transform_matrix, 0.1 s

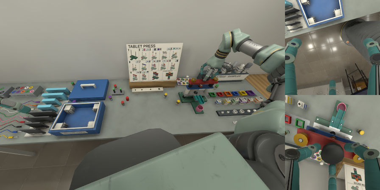R 446 -607 248, 0 0 -100, 42 91 0, 60, tips 0 -38 147, 33 19 147, -33 19 146. L 328 329 451, 0 0 -100, 0 -100 0, 142, tips 0 82 147, 71 -41 147, -71 -41 147. Base. Camera 97 -25 682, 59 -20 -78, -31 -95 0
right matrix: -0.905 0.425 -0.001 0.446 0.425 0.905 0.002 -0.607 0.001 0.001 -1.000 0.248; gripper: 0.060; thumb: 0.000 -0.038 0.147; index: 0.033 0.019 0.147; middle: -0.033 0.019 0.146
left matrix: 1.000 0.002 -0.002 0.328 0.002 -1.000 0.001 0.329 -0.002 -0.001 -1.000 0.451; gripper: 0.142; thumb: 0.000 0.082 0.147; index: 0.071 -0.041 0.147; middle: -0.071 -0.041 0.147
base: 0.000 0.000 0.000

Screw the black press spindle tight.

right matrix: -0.993 -0.119 -0.002 0.446 -0.119 0.993 0.002 -0.607 0.002 0.002 -1.000 0.248; gripper: 0.061
left matrix: 1.000 0.002 -0.002 0.328 0.002 -1.000 0.000 0.329 -0.002 0.000 -1.000 0.451
